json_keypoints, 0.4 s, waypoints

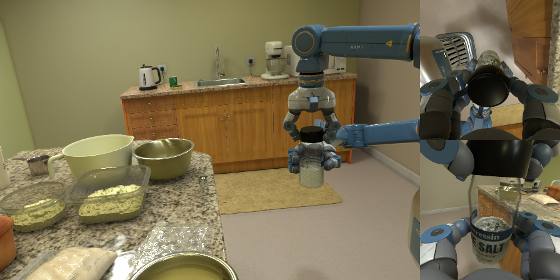R 508 54 1010, 25 97 -5, 97 -25 0, 53, tips 0 -36 115, 15 40 117, -16 40 117. L 515 59 1096, 0 0 -100, 100 -5 0, 47, tips 0 35 116, 17 -35 117, -14 -35 118. Camera 651 841 1338, 14 -94 -30, -99 -12 -8
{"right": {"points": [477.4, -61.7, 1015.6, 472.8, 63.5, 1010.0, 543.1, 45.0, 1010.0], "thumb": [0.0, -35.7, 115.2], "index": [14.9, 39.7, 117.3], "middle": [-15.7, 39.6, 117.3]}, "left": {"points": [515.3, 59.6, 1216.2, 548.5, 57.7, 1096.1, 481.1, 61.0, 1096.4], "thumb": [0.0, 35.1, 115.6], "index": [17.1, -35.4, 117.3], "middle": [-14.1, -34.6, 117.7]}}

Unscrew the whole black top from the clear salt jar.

{"right": {"points": [471.9, -59.8, 1015.7, 479.7, 63.2, 1009.8, 534.9, 46.1, 1009.9], "thumb": [0.0, -13.7, 106.5], "index": [15.4, 17.7, 110.9], "middle": [-15.2, 17.8, 110.9]}, "left": {"points": [514.5, 60.4, 1217.4, 534.8, 76.5, 1097.5, 494.6, 44.0, 1097.4], "thumb": [0.0, 11.5, 104.4], "index": [11.9, -16.1, 110.7], "middle": [-16.8, -14.7, 109.5]}}
